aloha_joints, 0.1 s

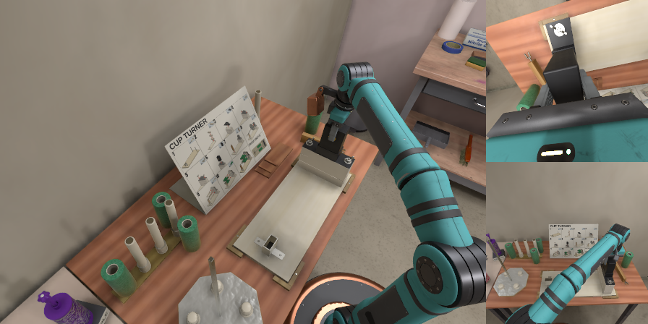R joints 63 -7 94 0 93 -46, 298 -462 234, 1 0 -100, 30 96 0, 45. Base. Camera 383 360 948, 19 -63 -76, -95 -31 2
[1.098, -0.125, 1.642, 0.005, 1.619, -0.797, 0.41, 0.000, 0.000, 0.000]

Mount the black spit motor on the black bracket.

[1.098, -0.124, 1.642, 0.005, 1.618, -0.797, 0.32, 0.000, 0.000, 0.000]
